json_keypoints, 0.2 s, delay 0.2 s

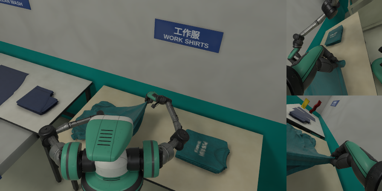R 698 -232 1034, 37 30 -88, 69 55 47, 0, tips 14 37 125, 22 52 126, 2 50 127, -13 48 122, -28 49 109. L 358 -50 1031, 0 -16 -99, -1 99 -16, 0, tips 15 -40 125, 22 -51 126, 5 -49 125, -12 -47 122, -28 -49 110. Base. Camera -758 -106 2336, 76 -5 -65, -5 -100 2
{"right": {"points": [654.0, -268.3, 1139.2, 691.1, -237.9, 1028.8, 704.9, -226.8, 1038.3], "thumb": [14.0, 36.6, 124.6], "index": [21.6, 52.3, 126.2], "middle": [2.1, 50.3, 126.8], "ring": [-12.8, 47.7, 122.3], "little": [-27.8, 48.7, 109.4]}, "left": {"points": [358.1, -30.1, 1149.0, 357.7, -40.0, 1029.0, 357.9, -59.7, 1032.2], "thumb": [14.6, -39.5, 124.6], "index": [22.3, -51.0, 125.9], "middle": [5.0, -49.1, 125.4], "ring": [-12.1, -46.9, 121.8], "little": [-27.8, -48.9, 109.7]}, "base": [0.0, 0.0, 0.000]}

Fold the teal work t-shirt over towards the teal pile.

{"right": {"points": [654.3, -266.9, 1139.6, 691.4, -236.6, 1029.1, 705.1, -225.6, 1038.5], "thumb": [21.5, 79.6, 99.3], "index": [18.4, 27.0, 113.0], "middle": [5.7, 35.4, 118.4], "ring": [-12.6, 47.1, 121.8], "little": [-27.7, 49.5, 109.4]}, "left": {"points": [358.3, -28.8, 1149.0, 357.9, -38.8, 1029.0, 358.1, -58.5, 1032.3], "thumb": [21.1, -82.7, 98.7], "index": [17.3, -24.3, 112.0], "middle": [5.5, -36.8, 118.0], "ring": [-12.1, -47.3, 121.8], "little": [-27.8, -49.3, 109.7]}, "base": [-34.2, -63.9, 0.000]}
